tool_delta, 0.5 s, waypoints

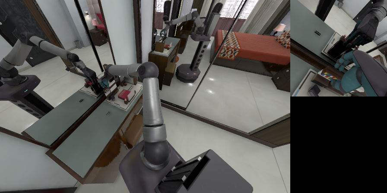R -351 596 641, 0 100 1, -89 -1 45, 30, tips 15 24 125, 23 69 125, 6 69 125, -10 41 62, -22 40 55. Base. Head -38 48. Camera 775, 0 75 66, 100 0 0

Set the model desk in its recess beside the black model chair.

R475422467500500500501t500499500i500501500m500500500r500500503l501499503 B500500500 E500500
